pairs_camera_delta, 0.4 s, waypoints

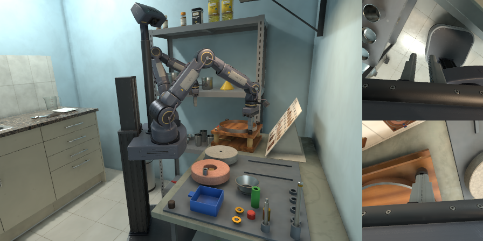R 393 40 1203, 4 97 25, -67 22 -71, 0. L 107 -120 1599, 5 97 25, 6 25 -97, 22. Base. Camera 503, -5 -97 -25

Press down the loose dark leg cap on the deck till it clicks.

R: position x=+0 y=+3 z=+1 rotation rx=-0.2 ry=+0.9 rz=+0.0 grip=+1 | L: position x=+0 y=+0 z=+0 rotation rx=+0.1 ry=+0.0 rz=+0.0 | base forward=+0 left=+0 turn_left=+0.0
